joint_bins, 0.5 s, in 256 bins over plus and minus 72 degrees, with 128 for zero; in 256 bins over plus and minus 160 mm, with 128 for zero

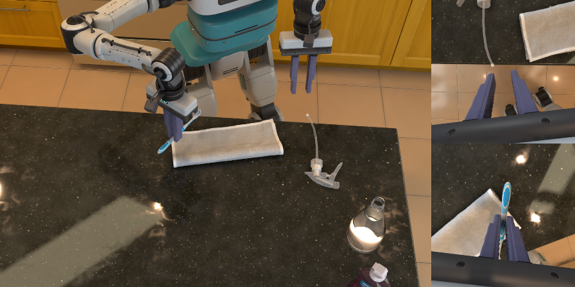R joints 107 66 -93 99 98 -101 96, 445 -377 991, 0 -1 -100, -90 -45 0, 10. L joints 127 10 -112 88 -62 71 48, 479 -13 1035, 19 -8 -98, -37 -93 0, 30. Torso joints 325. Camera 1322 -676 2158, -55 26 -80, 44 90 0

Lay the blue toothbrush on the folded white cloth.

127 109 126 125 131 134 178 12 128 128 128 128 128 128 128 59 129
